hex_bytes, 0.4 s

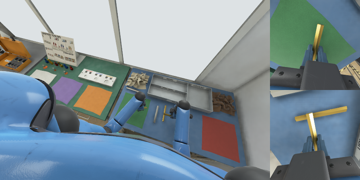R 308 832 246, 0 100 0, 31 0 95, 15. L 36 840 312, 1 100 0, 19 0 -98, 15. Base. Camera 896, 0 86 51, 100 0 0

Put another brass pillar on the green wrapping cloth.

8FA76F7E8800800800FF565F8078077F47F6B62FFF800800800
